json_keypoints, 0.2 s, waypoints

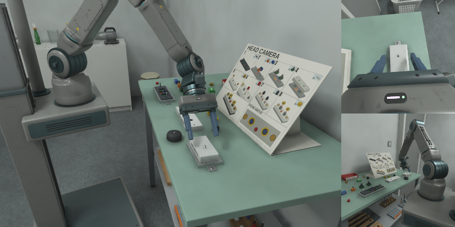R 381 -480 73, -13 -62 -77, -98 20 0, 69. Base. Camera 32 -1015 444, 37 82 -43, 91 -42 -2
{"arm": {"points": [396.9, -405.2, 165.3, 424.5, -489.0, 72.6, 337.2, -470.8, 73.0]}, "base": [0.0, 0.0, 0.000]}

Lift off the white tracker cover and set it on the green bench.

{"arm": {"points": [397.7, -407.2, 163.4, 425.0, -493.5, 72.9, 337.7, -475.0, 72.9]}, "base": [0.1, 0.0, 0.000]}
